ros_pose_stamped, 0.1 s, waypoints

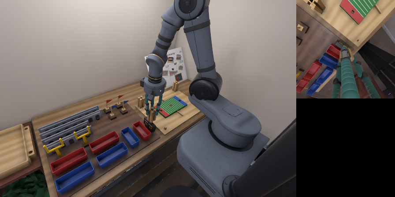R 415 61 163, -1 -1 -100, -14 -99 1, 42. Base. Camera -6 460 719, 59 -51 -63, -61 -79 6
pose: {position: {x: 0.4152, y: 0.0610, z: 0.1630}, orientation: {x: 0.998, y: -0.068, z: -0.006, w: 0.005}}
gripper: {position: 0.0420}
base: {forward: 0.0000, left: 0.0000, turn_left: 0.000}

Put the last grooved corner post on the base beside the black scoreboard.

pose: {position: {x: 0.3891, y: 0.0246, z: 0.1601}, orientation: {x: 0.995, y: -0.097, z: -0.010, w: 0.002}}
gripper: {position: 0.0363}
base: {forward: 0.0000, left: -0.0003, turn_left: 0.000}
